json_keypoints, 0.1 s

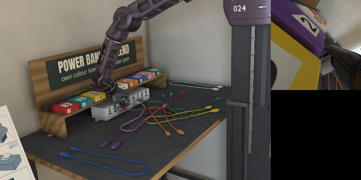R 54 -568 874, -9 2 -100, -99 10 9, 9, tips 11 29 104, 20 51 106, 5 51 106, -8 36 47, -18 35 42. Base. Camera 996 246 1322, -76 -59 -29, -59 80 -9
{"arm": {"points": [65.4, -570.5, 993.2, 69.0, -569.9, 872.4, 39.8, -566.9, 875.1], "thumb": [10.7, 28.9, 104.1], "index": [19.7, 50.9, 105.7], "middle": [4.9, 51.0, 105.6], "ring": [-8.2, 35.6, 46.9], "little": [-18.4, 34.8, 42.4]}, "base": [0.0, 0.0, 0.000]}

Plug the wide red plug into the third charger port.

{"arm": {"points": [66.5, -576.8, 993.5, 65.8, -576.7, 873.1, 46.0, -574.7, 874.9], "thumb": [18.7, 65.2, 83.3], "index": [16.1, 29.1, 95.5], "middle": [3.9, 31.2, 94.3], "ring": [-8.3, 35.3, 47.1], "little": [-18.1, 34.8, 42.3]}, "base": [-0.1, 0.0, 0.000]}
